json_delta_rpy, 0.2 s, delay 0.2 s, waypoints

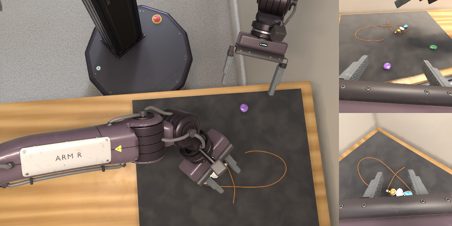R 572 -149 129, 76 9 -64, 11 -99 0, 50. L 446 52 104, 50 -70 -52, -81 -58 0, 110. Base. Camera 433 -218 840, -9 10 -99, 67 74 2

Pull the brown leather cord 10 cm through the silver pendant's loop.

{"done": true}
